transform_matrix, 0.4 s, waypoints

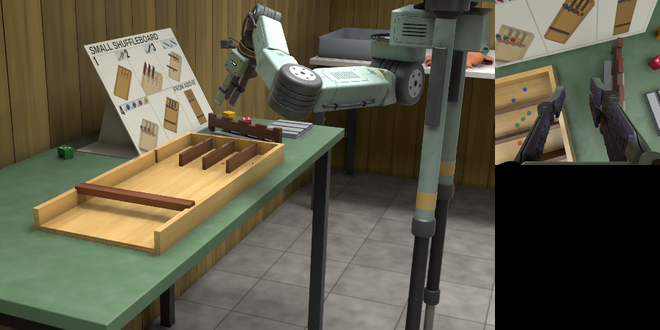R 675 19 143, 49 -12 -86, -24 -97 0, 36. Base. Camera -140 1724 543, 38 -87 -30, -91 -41 1
matrix: 0.839 -0.240 0.489 0.675 -0.208 -0.971 -0.119 0.019 0.503 -0.002 -0.864 0.143; gripper: 0.036
base: 0.000 0.000 0.000

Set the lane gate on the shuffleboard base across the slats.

matrix: 0.874 -0.288 0.390 0.660 -0.261 -0.957 -0.122 -0.074 0.409 0.005 -0.913 0.126
